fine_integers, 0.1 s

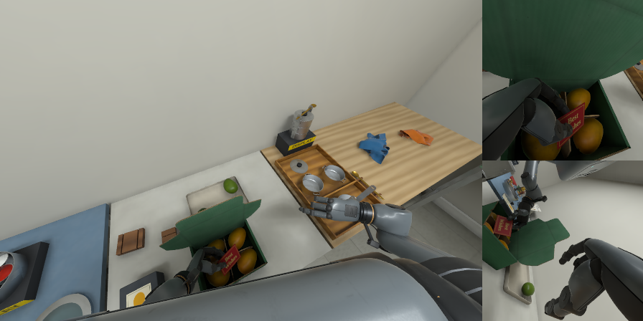R 309 -295 226, 59 49 -65, -4 81 58, 47, tips 17 3 124, 27 89 125, 6 44 75, -13 40 67. L 221 41 105, -7 -79 -61, -88 -24 41, 15, tips 16 -31 124, 25 -63 125, 6 -63 124, -13 -42 62. Base. Camera 125 -13 769, 62 -11 -77, -17 -98 0
30897,-29550,22587,2059,23979,7821,4690,1726,326,12361,2743,8927,12492,560,4404,7451,-1309,4001,6653,22122,4096,10472,19360,-12026,5046,1540,1619,-3104,12352,2496,-6313,12492,560,-6274,12445,-1333,-4164,6183,0,0,0

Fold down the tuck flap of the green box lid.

30899,-29538,22589,2060,23980,7820,4702,1733,297,12359,2717,8964,12534,560,4366,7420,-1322,4000,6664,22117,4102,10471,19361,-12026,5045,1616,1626,-3055,12352,2533,-6343,12495,560,-6341,12443,-1335,-4048,6528,2,-1,2
